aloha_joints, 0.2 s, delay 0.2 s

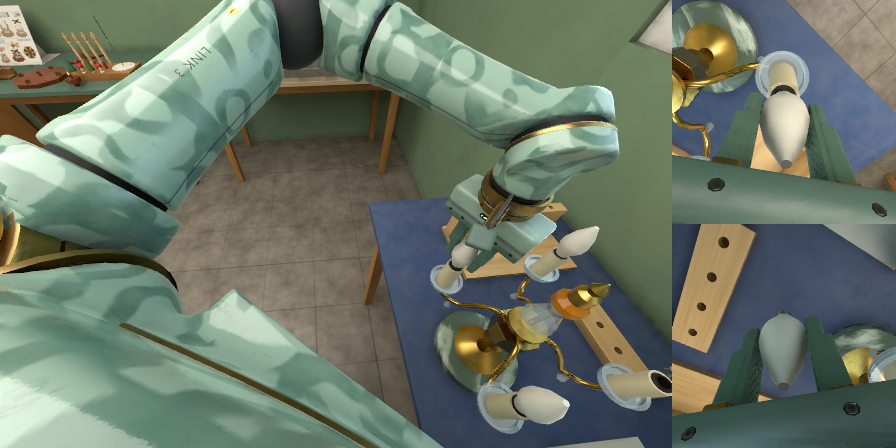R joints 98 64 -105 101 -119 93 -71, 459 -366 211, 1 -1 -100, -99 17 -1, 33. L joints 111 10 -105 100 -102 90 -143, 400 -12 285, -1 0 -100, 37 93 0, 33. Torso joints 378. Base. Head 34 52. Camera 114 43 628, 51 35 -79, 56 -83 0
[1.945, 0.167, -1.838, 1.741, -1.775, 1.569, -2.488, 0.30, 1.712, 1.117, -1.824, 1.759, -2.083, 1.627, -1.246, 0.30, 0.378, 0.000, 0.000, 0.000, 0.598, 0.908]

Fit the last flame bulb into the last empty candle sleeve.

[1.942, 0.168, -1.835, 1.742, -1.778, 1.563, -2.481, 0.21, 1.865, 1.135, -1.852, 1.940, -2.066, 1.745, -1.818, 0.21, 0.378, 0.000, 0.000, 0.000, 0.597, 0.908]
